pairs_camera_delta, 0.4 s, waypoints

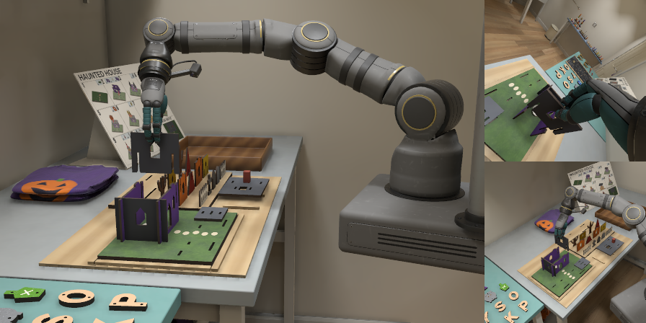R -168 -48 1167, -1 98 20, -9 20 -98, 0, tips 13 33 105, 17 46 105, 4 45 106. Base. Camera 415, -1 -97 -23

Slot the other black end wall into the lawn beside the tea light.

position x=+2 y=+48 z=+3 rotation rx=+0.2 ry=-0.3 rz=-0.6 thumb thumb_x=+0 thumb_y=+8 thumb_z=-3 index index_x=+0 index_y=-5 index_z=-2 middle middle_x=+0 middle_y=-3 middle_z=-1 | base forward=+0 left=+0 turn_left=+0.0
